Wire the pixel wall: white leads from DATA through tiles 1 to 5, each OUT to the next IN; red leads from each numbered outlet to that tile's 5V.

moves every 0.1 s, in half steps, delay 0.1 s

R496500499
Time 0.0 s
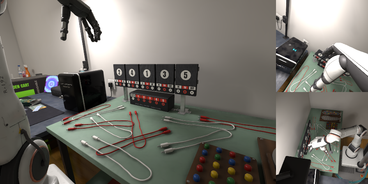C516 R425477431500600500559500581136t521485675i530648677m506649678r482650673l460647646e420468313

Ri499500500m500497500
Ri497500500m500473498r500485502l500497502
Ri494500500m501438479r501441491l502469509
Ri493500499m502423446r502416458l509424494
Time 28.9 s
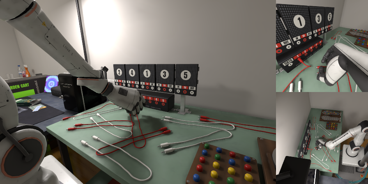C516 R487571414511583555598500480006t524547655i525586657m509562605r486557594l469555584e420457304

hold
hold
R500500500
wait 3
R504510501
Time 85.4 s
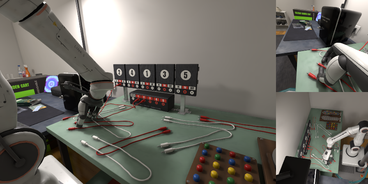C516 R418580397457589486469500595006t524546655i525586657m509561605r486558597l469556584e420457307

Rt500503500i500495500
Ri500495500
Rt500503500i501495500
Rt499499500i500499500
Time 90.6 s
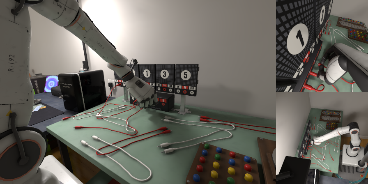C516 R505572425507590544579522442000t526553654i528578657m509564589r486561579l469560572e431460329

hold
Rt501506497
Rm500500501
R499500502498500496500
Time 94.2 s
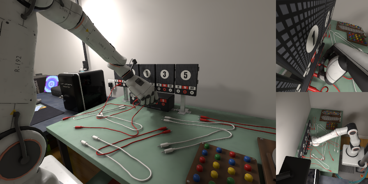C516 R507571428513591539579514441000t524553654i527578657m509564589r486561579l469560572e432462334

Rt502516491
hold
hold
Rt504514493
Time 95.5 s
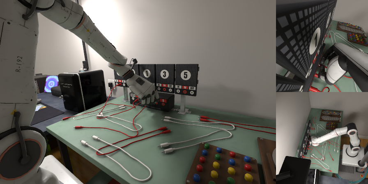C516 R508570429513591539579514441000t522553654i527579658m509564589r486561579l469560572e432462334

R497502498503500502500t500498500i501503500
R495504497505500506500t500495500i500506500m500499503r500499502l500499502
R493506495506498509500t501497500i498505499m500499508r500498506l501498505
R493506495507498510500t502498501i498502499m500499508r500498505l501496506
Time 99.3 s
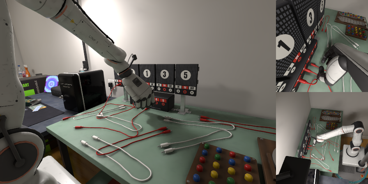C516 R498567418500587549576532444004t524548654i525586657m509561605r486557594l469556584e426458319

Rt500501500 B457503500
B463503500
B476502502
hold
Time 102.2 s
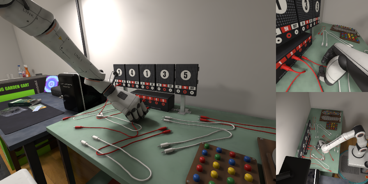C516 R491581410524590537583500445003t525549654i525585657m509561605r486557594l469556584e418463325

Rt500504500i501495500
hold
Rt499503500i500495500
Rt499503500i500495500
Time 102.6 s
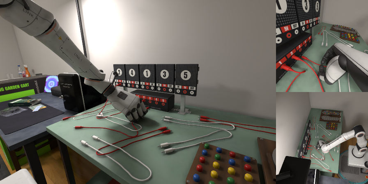C516 R491581410524590537583500445000t525552654i526581657m509561605r486557594l469556584e418463325

Ri500495500
Rt500503500i501495500
Rt500503501i501495500
Rt500503500i501495499
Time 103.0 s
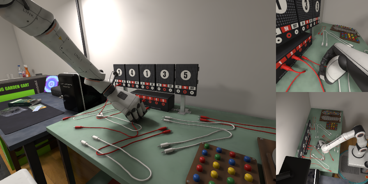C516 R491581410524590537583500445000t525555654i527576657m509561605r486557594l469556584e418463325

Rt499504501i500495499
Rt499504500
Rt499500500i500499499
Rt500506497i501493496m500500498r500501498l501500499
Rt501511494i502488492m500500496r500500496l501501496
Rt502515492i504484490m500500495r500500496
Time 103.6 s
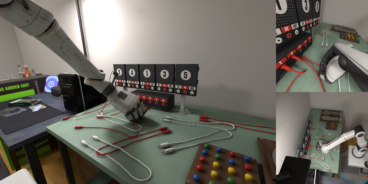C516 R491581410524590537583500445000t525556655i527574657m509561605r486557593l470556584e418463324

Rm500500495r500500496l501501496
Rm500500495r500500496l501501497
Rm500500496r500501496l501501497
Rm500500496r500501496l500501497
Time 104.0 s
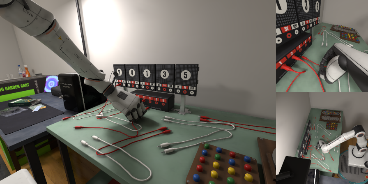C516 R491581410524590537583500445000t525556655i527573657m509562599r486557589l470557580e418463324

Rm500500496r500501496l500501497
R497504490m500500496r500501496l500501497
R496504478m500500496r500501496l500501497
R496500465m500501497l500501497
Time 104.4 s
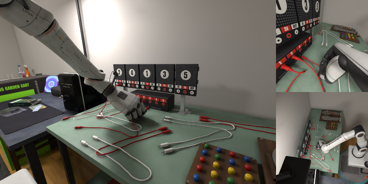C516 R491581410524590537583500445000t525556655i527573657m509562593r486558583l470558575e418463324

R495498455r499502498
R495496452t502514493i503486491m500502498r499502498
R497496453
R495494455t502515492i503485490r500502499
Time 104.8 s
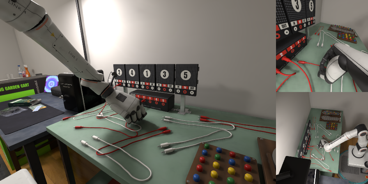C516 R491580402524590537583500445000t525556655i526573657m509563590r486559580l469559572e416461317

R495496455
R497496463
R497498473t501513493i502486491
R497500488t501514492i502485490
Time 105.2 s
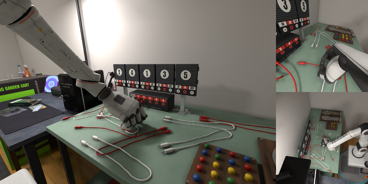C516 R490579392524590537584500445000t526557655i528573657m509564589r486561579l469559572e414459309

Rt501510495i502489493
Rt501507496i502492495
hold
hold
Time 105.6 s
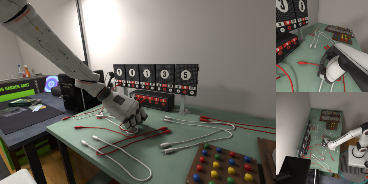C516 R490579390524590537584500445000t526557655i529573657m509564589r486561579l469559572e414458308

hold
hold
Rt500506497i501494496m500500502r500499501l501499501
Rt499500499i499502498m500499507r500497506l501498505
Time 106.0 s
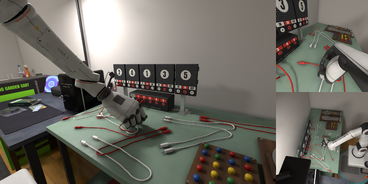C516 R490579390524590537583500445000t525556655i527573657m509564589r486561579l469559572e414458308

Rt499494500i498509499m500496512r500497511l501497510
Rt499492500i498511500m500498512r500497511l501498507
Rm500500505l500499503
Rm500500503r500500503l500500502
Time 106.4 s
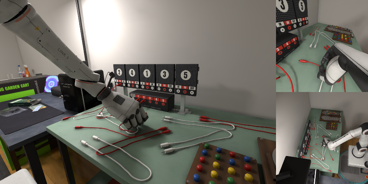C516 R490579390524590537583500445000t524550655i525583657m509561602r486557591l470556581e414458308

Ri500501500m499500503r500500502l500500502
Rm499500503l500500502
Rm500501502l500500502
Rm500501501
Rl501499502
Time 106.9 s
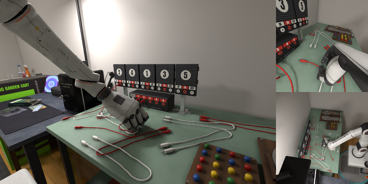C516 R490579390524590537583500445004t524548655i525585657m509561605r486557593l469556583e414458308

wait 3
R499498502
R499492504
R502486511501496498500
R506484519504492498500
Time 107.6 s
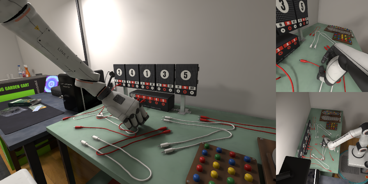C516 R490578390524590537583500445004t524548655i525585657m509562605r486557594l470555585e414458307

R511488523507486497500
R514494525509480494500
R516498526510474493500
R516500529512472494500
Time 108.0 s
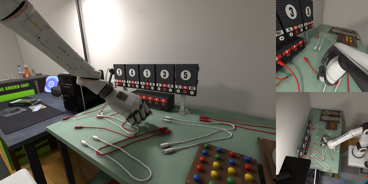C516 R492575395522588542588501452004t524548655i525585657m509562605r486557594l470555585e413458306

R514500525511476495500
R509500519508482496500
R505500511505490496500
hold
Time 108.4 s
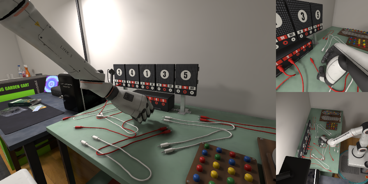C516 R496574401516584552595500469004t524548655i525585657m509562605r486557594l470555585e414458304

hold
R496500502
R497492505504508498500
R499482509505516496500
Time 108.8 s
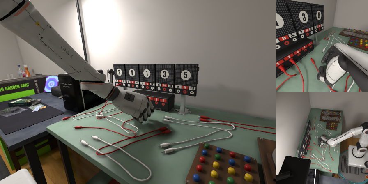C516 R496574402516583553596500472004t524548655i525585657m509562605r486557594l470555585e414458304

R500472514505530496500
R499470519504542498500
R496484522503548500500
R495502524502550501500
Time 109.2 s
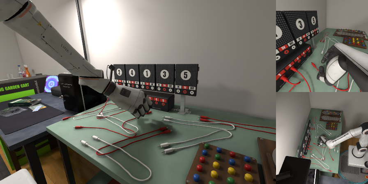C516 R497569404527580553590499456004t524548655i525585657m509562605r486557594l470555585e414459308

R495522524498552503500
R495534521497548505500
R496534517497536505500
R495524511498522503500
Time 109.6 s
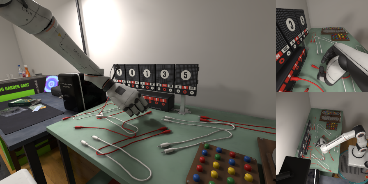C516 R497571408545581537564500423004t524548655i525585657m509562605r486557594l470555585e418464327

R497514505499510502500
hold
hold
hold
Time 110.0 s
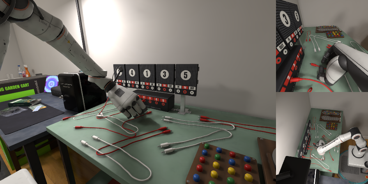C516 R497574409547582531555500417004t524548655i525585657m509562605r486557594l470555585e419467333

R507502505
R517506510500502500500
R527510517499504502500
R532512521499504502500
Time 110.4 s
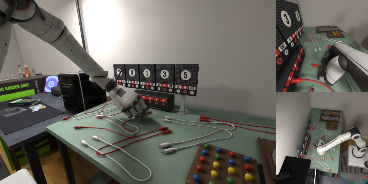C516 R498575410547582531555500417004t524548655i525585657m509562605r486557594l470555585e420468335

R527516517
R517520510
R510520507
R504520505
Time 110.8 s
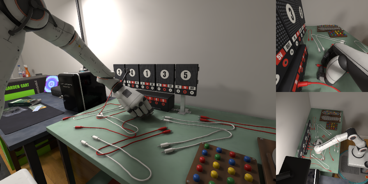C516 R505578413547583529553500415004t524548655i525585657m509562605r486557594l470555585e424472340

R499516502
R497512500
R496510499500502500500
hold
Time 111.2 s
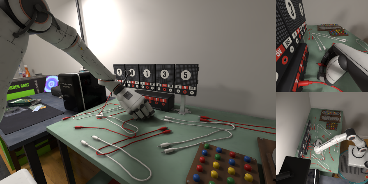C516 R506581414547583530554500416004t525549654i526585657m509562605r486557594l470555585e425473341

hold
R498506499i499499500
R498504499
Rt499500501
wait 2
Rt500505500i501495500
hold
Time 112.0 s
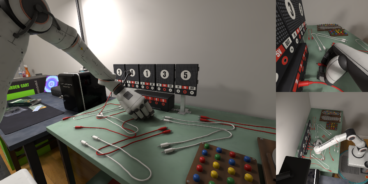C516 R506581414547583530553500415003t525549654i525584657m509562605r486557594l470555585e425473341

hold
Rt499498500i499500500
Rt499501499i500497499m500500499r500500499l500500499
Rt500505498i501494497m500500496r500500496l501500496
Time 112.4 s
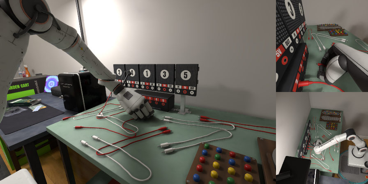C516 R506581414547583530553500415000t525552654i526581657m509562605r486557594l470555585e425473341

Rt501508497i502492496m500500495
Rm500500495r500500496l501501496
Rt500508497i501493497m500500495r500500496l501501496
Rm500500496r500500496
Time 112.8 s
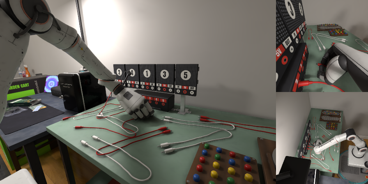C516 R506581414547583530553500415000t525553654i527579656m509562600r486557590l470555581e425473342

Rm500500496r500501496l500501497
Rm500500496r499501496l500501497
hold
R496500499t501513494i502488494m500501496r499501497l500501497
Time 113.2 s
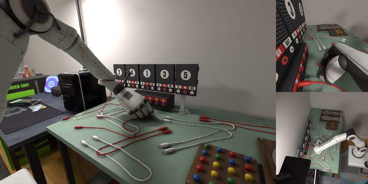C516 R506581414547583530553500415000t525553654i526579656m509562595r486557585l470557577e425473342

R496498499t501516493i502486493r500501497
R497490500t501514493i502487493m500501497l500501498
R498480499t501510496i502491496m500501497r500502498l500501498
R498468499500498500500t501507497i501493497
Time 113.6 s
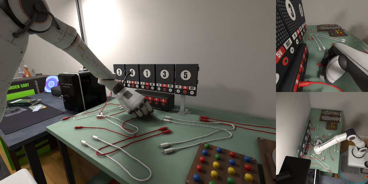C516 R506580414547583530553500415000t525554654i526579657m509563591r486558581l469558574e424473341

R496456499500496503500r499502499l500501499
R490444497503490510500r499502499
R480440493506480516500
R473454490505470523500t501508496i501493496
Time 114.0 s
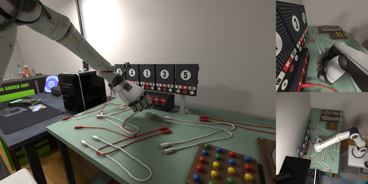C516 R505571414543584532556503417000t525553655i526579657m509564588r486560580l469560572e423469335

R469486492503462527500t502510495i502491495m500500501
R477514505501464526500t502511494i502490494
R495530521500472520500t502513493i503488493
R512532535499482512500t502514492i503487492
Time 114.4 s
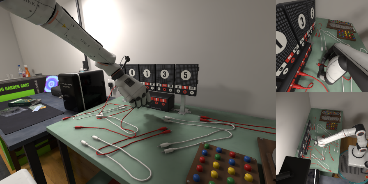C516 R498567414516589542574518435000t525553655i526579657m509564589r485561579l469560572e420462321

R526524543t502516492i503485492
R527512541
R521506530i501484491
R511502515
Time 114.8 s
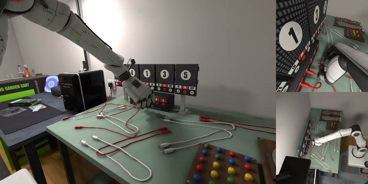C516 R503571423510590542577520439000t525554655i529579657m509564589r485561579l469560572e425466328

Rt503515493i502486492
Rt502510495i502490495m500501499r500501499
Rt502507496i501493496
hold
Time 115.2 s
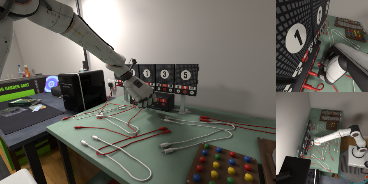C516 R504572424510590543577520439000t525554655i528579657m509564589r485561579l469560572e426467330

hold
Rm500499500
hold
R499500502
R501500506497498498500
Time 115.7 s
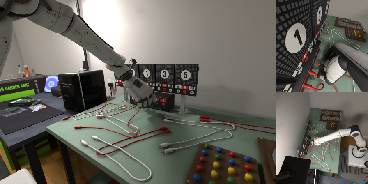C516 R504572424510590543577520439000t525553655i526579657m509564588r486561579l469560572e426467330

R503502507495498497500
R505502511495498494500
R505500511495500494500
R504500508
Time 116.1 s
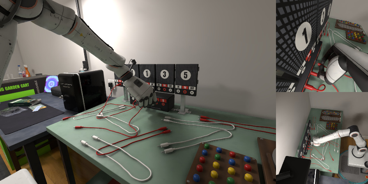C516 R505572426512591540578516440000t525553655i526578657m509564588r486561579l469560572e426468332

R501500506
R500498503
R499496502
R499496502
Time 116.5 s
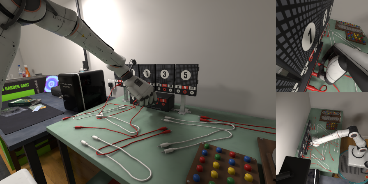C516 R506571427513591539578515439000t525553655i526579657m509564588r486561579l469560572e427469334

R500496503
R500500503t502509496m500500501
R500500503t502510495i502491495
R499500504t503512494i502489494
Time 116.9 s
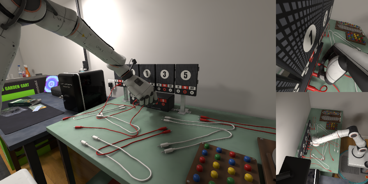C516 R506571427513591539578515439000t524553655i526579657m509564589r486561579l469560572e427469334

Rt503514493i502488493
Rt503515492i503486492
Rt503517491i503485491
hold
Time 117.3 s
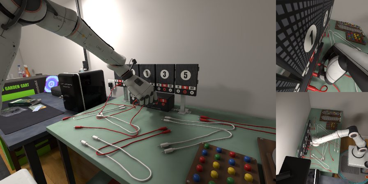C516 R507571427513591539578515439000t524553654i526579657m509564589r486561579l469560572e427469334

hold
Rt504520489i504482489r500500501
R500500503t505527484i505476484
Ri506475483
R501500506t506528483i506474483
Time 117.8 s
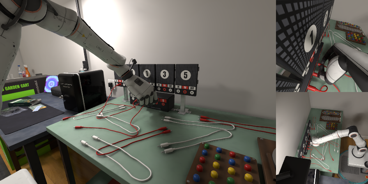C516 R507571427513591539578515439000t524554654i526579657m509564589r486561580l469560572e427469334

R503498510r500500499
R505498511
R506498512
R508496516
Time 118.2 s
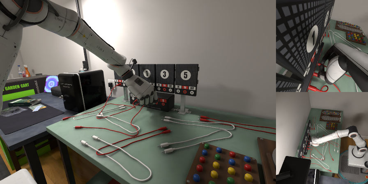C516 R507571428513591539578515439000t524554654i526579657m509564589r486561579l469560572e427470335

R508496516
R505496513
hold
Rt505527483i506473481
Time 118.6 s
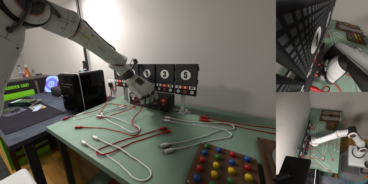C516 R508571429513591539578515439000t523555654i526579657m509564589r486561579l469560572e428470336

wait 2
R503496507
R499498504
R497500500
R494500498500498500500
R497500500
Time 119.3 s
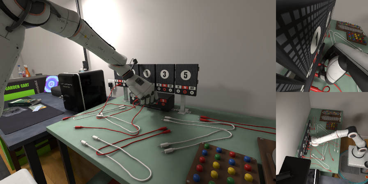C516 R508571429513591539578515439000t523555654i526579657m509564589r486561579l469560572e428470336

R499500504
R501500506
hold
hold
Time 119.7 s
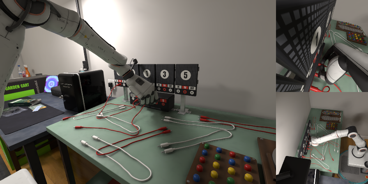C516 R508571429513591539578515439000t523554654i526579657m509564589r486561579l469560572e428470336

Rt503514493i503485492
Rt501500500i500499500
Rt500499500i500501500
Rt500498500i499502500
Rt500497500i500502500
